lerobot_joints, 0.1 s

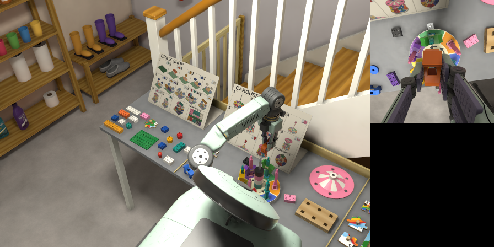R joints -66 119 75 85 62 105 -12, 706 142 257, 0 0 -100, -26 -97 0, 23. Torso joints 569. Base. Camera -407 -286 1448, 59 45 -67, 56 -82 -6
{"j1.pos": -65.6, "j2.pos": 119.0, "j3.pos": 75.2, "j4.pos": 84.6, "j5.pos": 61.5, "j6.pos": 105.4, "j7.pos": -11.9, "grip.pos": 19, "t1.pos": 569.1, "forward.pos": 0.0, "left.pos": 0.0, "turn_left.pos": 0.0}

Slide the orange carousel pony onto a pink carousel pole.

{"j1.pos": -64.9, "j2.pos": 119.8, "j3.pos": 74.1, "j4.pos": 86.5, "j5.pos": 59.8, "j6.pos": 105.6, "j7.pos": -25.1, "grip.pos": 13, "t1.pos": 570.6, "forward.pos": 0.1, "left.pos": 0.1, "turn_left.pos": 0.0}
